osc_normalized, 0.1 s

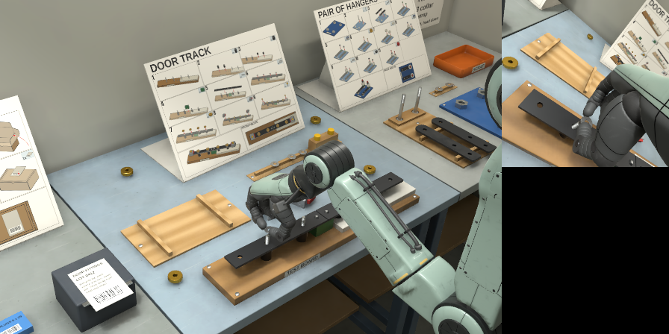R 505 116 939, 0 0 -100, 99 16 0, 5, tips 22 38 129, 24 69 131, 8 53 78, -13 51 69. Base. Camera -355 666 1812, 71 -41 -57, -48 -87 4

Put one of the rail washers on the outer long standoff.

[-0.004, 0.008, -0.015, 0.000, 0.000, 0.000, 1.00, 0.000, 0.000, 0.000, 0.000, 0.000, 0.000, 0.000, 0.000, 0.000, 0.000, 0.000, 0.000, 0.000, 0.000, 0.000]
